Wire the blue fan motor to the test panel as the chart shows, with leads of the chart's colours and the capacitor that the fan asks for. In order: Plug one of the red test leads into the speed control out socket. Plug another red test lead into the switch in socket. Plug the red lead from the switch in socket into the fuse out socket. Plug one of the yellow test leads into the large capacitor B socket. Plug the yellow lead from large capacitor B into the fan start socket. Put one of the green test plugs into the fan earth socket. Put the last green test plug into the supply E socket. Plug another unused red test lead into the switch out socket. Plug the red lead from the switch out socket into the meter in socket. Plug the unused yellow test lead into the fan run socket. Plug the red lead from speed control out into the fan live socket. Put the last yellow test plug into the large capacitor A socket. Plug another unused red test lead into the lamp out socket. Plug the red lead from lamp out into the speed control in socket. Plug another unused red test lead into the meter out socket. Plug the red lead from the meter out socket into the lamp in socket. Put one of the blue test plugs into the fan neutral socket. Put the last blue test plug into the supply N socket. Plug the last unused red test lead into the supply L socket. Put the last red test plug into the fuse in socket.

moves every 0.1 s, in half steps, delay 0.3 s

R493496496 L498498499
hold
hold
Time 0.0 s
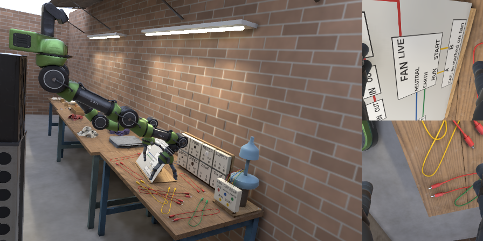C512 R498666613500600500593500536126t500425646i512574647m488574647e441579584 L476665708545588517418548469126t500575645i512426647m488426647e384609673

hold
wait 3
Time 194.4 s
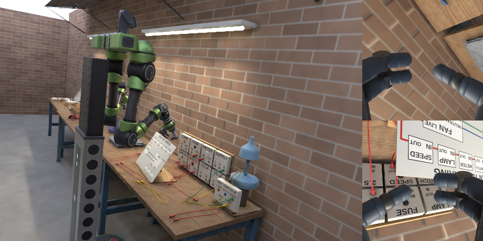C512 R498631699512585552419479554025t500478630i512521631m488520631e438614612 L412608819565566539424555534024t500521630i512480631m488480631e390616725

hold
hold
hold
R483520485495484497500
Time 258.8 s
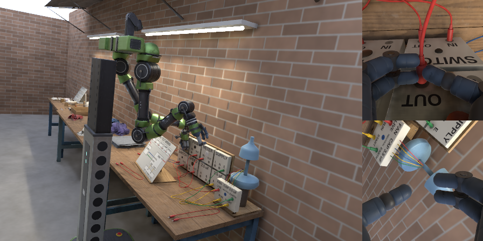C512 R551608624564566540505445583025t500479630i512520631m488520631e457616648 L529668766507600505458498591002t500508626i512489630m488489630e447602745

L515498514500498493500
L515498514
hold
L512496512
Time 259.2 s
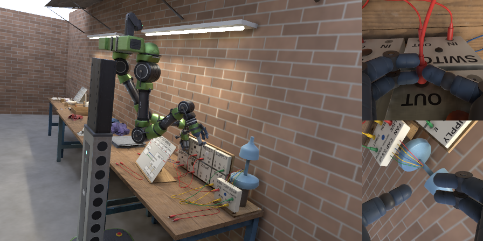C512 R552608624564566540505445583025t500479630i512520631m488520631e457616648 L530668767508599505457499590002t500508626i512489630m488489630e447602745

hold
hold
L505498508i500517489
L498498503t500489492i500512492m500512492
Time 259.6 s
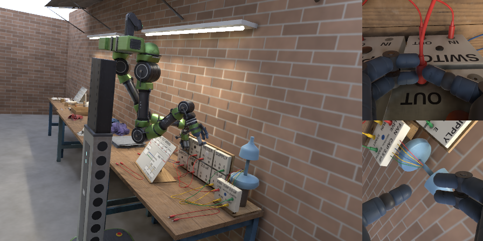C512 R552608624564566540505445583025t500479630i512520631m488520631e458616648 L530668767509599505457499590002t500508626i512489630m488489630e447602745

L496498502t500502500i500501498m500500498
Lt500512503i500492500m500492500
Lt500513504i500491500m500491500
Lt500512504i500491501m500491501
L490494496t500505502i500496501m500496501
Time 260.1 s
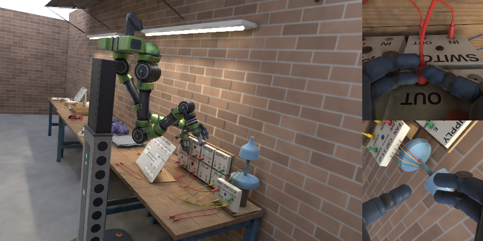C512 R552608625564566540505445583025t500479630i512520631m488520631e458616648 L530668767510599505457499590008t500512626i512486630m488487630e446603745

L485490491t500501500m500499500
L478484486i500501500
L476480485
L480484490
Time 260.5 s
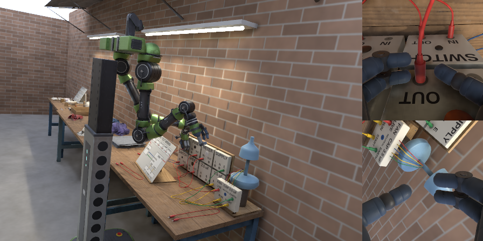C512 R552608625564566540505445583025t500479630i512520631m488520631e457616648 L529667767510599505457500590026t500522630i512479631m488479631e445603745

L487490494
hold
hold
hold
